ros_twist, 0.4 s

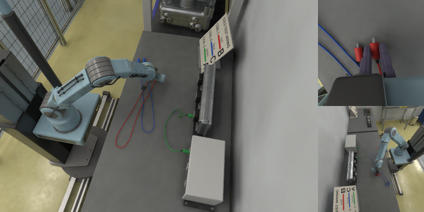R 509 358 33, 12 54 -83, 97 -22 0, 15. Base. Camera 684 -445 1061, -10 50 -86, 98 19 0

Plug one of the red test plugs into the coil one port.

twist: {linear: {x: 0.047, y: -0.002, z: 0.154}, angular: {x: 0.00, y: 0.00, z: -0.61}}
gripper: {position: 0.000}
cmd_vel: {linear: {x: 0.000, y: 0.000}, angular: {z: 0.000}}
